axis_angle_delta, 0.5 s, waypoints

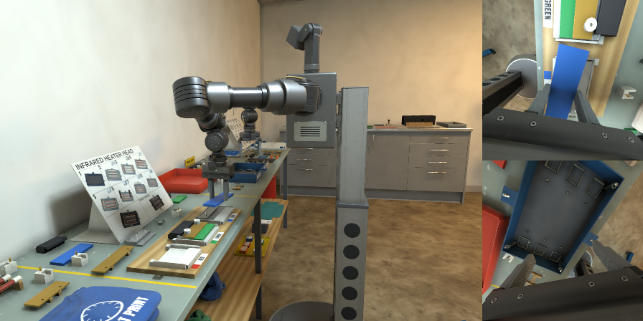R 412 -444 148, 0 0 -100, -75 -66 0, 110. L 368 277 102, 0 1 -100, 99 -15 0, 46. Base. Camera -12 1413 461, 24 -95 -18, -97 -24 -2

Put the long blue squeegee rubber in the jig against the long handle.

right position: 0.0 0.0 0.0
left position: -0.3 -2.6 -4.5; rotation: -0.04 0.00 1.00 9.1; gripper: 3.8
base: 0.0 0.0 0.0
